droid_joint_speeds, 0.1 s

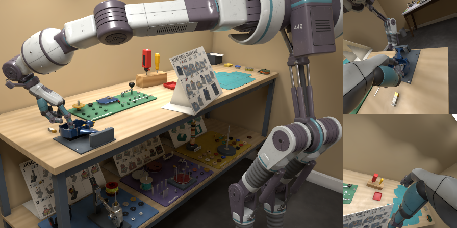R joints 119 21 -63 112 70 -114 81, 597 68 567, 0 0 -100, 100 0 0, 119, tips 21 -14 152, 30 130 154, 6 130 155. L joints 89 83 -106 46 -50 95 23, 343 886 54, 1 3 -100, 36 93 3, 0, tips 45 -96 117, 40 -136 149, 8 -50 80. Torso joints 500. Base. Camera -923 989 584, 83 -42 -37, -44 -90 3

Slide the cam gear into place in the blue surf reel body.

[0.00, 0.00, 0.00, 0.00, 0.00, 0.00, 0.00, 0.00, 0.000, 0.000, 0.000, 0.000, 0.000, 0.000, 0.000, 0.000, 0.000, 0.03, 0.02, 0.02, 0.04, -0.04, 0.02, 0.04, 1.00, 0.000, 0.000, 0.000, 0.000, 0.000, 0.000, 0.000, 0.000, 0.000, 0.000, 0.000, 0.000, 0.00]
